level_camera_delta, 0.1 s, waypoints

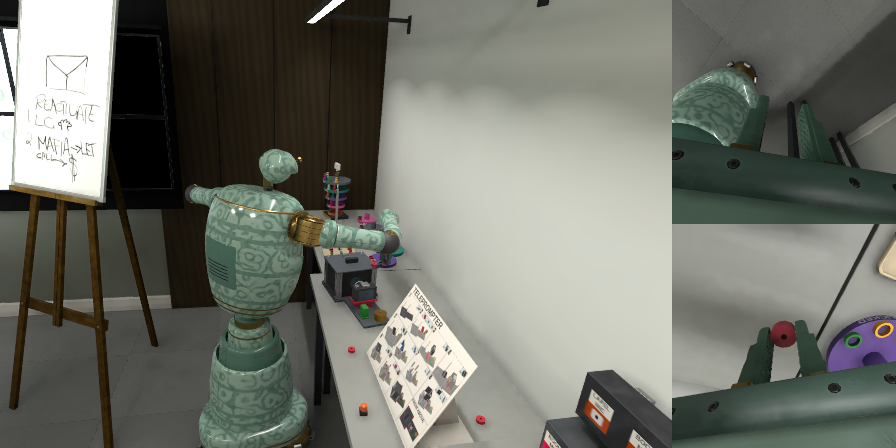R 268 833 1791, 1 100 1, -66 0 76, 24. L -375 866 1985, -1 100 -1, 77 1 64, 32. Base. Camera 919, 1 35 94, 100 -4 0

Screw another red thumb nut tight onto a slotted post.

R479478492499491501476 L500499499500500499500 B500500500
